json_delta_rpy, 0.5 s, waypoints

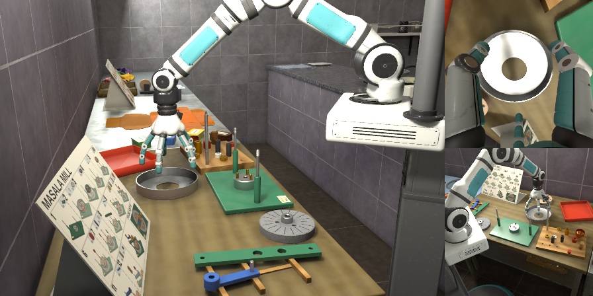R 644 195 946, -1 0 -100, -69 73 0, 158, tips 0 -86 147, 83 -27 146, 53 73 146, -51 71 146, -83 -27 146. Base. Camera 12 1288 1375, 37 -88 -30, -93 -38 -1

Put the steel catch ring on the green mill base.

{"arm": {"position": {"x": 13.3, "y": 4.1, "z": -40.3}, "rotation": {"roll": 0.2, "pitch": -0.5, "yaw": 0.0}, "thumb": {"thumb_x": 0.0, "thumb_y": -3.5, "thumb_z": -0.4}, "index": {"index_x": 2.6, "index_y": -0.6, "index_z": 0.4}, "middle": {"middle_x": -0.2, "middle_y": 0.4, "middle_z": 0.5}, "ring": {"ring_x": -1.3, "ring_y": 2.3, "ring_z": 0.5}, "little": {"little_x": -2.7, "little_y": -0.5, "little_z": 0.4}}, "base": {"forward": -0.3, "left": 0.2, "turn_left": 0.0}}
